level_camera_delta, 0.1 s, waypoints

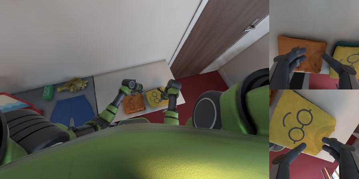R 261 889 281, 13 97 20, 62 -24 75, 42, tips 0 -30 145, 12 29 146, -12 29 146. L 26 894 313, 1 100 -5, 97 0 25, 42, tips 0 30 145, 12 -29 147, -12 -29 147. Base. Camera 990, 0 93 37, 100 0 0

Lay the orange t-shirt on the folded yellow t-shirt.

R475499488501511503501t500500500i500500500m500500500 L499501500500499500499t500500500i500500500m500501499 B500500500
